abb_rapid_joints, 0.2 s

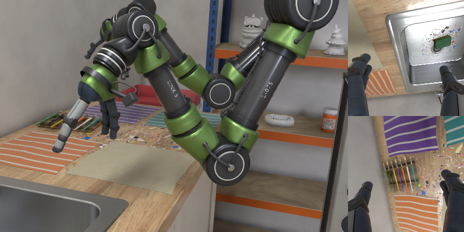R joints -26 36 104 146 86 10, 673 -54 1128, 33 -23 -92, -94 3 -35, 126, tips 0 -75 146, 12 74 147, -12 74 147. L joints 29 16 133 -24 -108 -143, 458 460 1064, 25 0 -97, 22 97 6, 126, tips 0 75 145, 12 -74 147, -12 -74 147. Torso joints 607. Base. Camera 68 1146 1330, 28 -92 -27, -95 -30 5
T_ROB_R: MoveAbsJ [-26.0,36.4,104.0,146.3,86.1,10.4], vmax, fine, tool0;
T_ROB_R: g_MoveTo 126.1;
T_ROB_R: Set_thumb [0.0,-74.9,145.6];
T_ROB_R: Set_index [11.5,73.6,146.7];
T_ROB_R: Set_middle [-11.5,73.6,146.7];
T_ROB_L: MoveAbsJ [29.0,16.4,133.5,-24.0,-107.9,-143.2], vmax, fine, tool0;
T_ROB_L: g_MoveTo 126.1;
T_ROB_L: Set_thumb [0.0,75.2,145.4];
T_ROB_L: Set_index [11.5,-74.1,146.5];
T_ROB_L: Set_middle [-11.5,-74.1,146.5];
Set_torso [606.9];
Set_base [0.0,0.0,0.0];

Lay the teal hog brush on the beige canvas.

T_ROB_R: MoveAbsJ [-26.1,35.0,106.7,158.0,84.5,7.6], vmax, fine, tool0;
T_ROB_R: Set_thumb [0.0,-74.8,145.6];
Set_base [-0.2,0.0,0.0];
